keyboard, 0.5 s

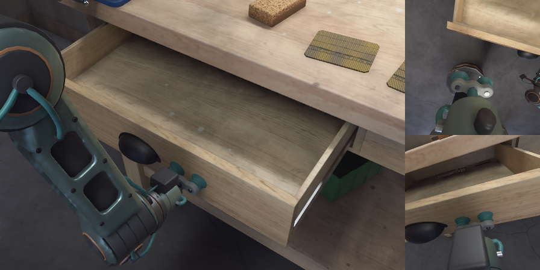R -40 607 479, 56 24 79, 81 0 -58, 40. L -362 433 599, 0 100 0, 81 0 -58, 40. Camera 639, -2 73 69, 100 3 0

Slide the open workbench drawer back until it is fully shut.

R> d62 f1 w91 i8 l6 L> a1 w2
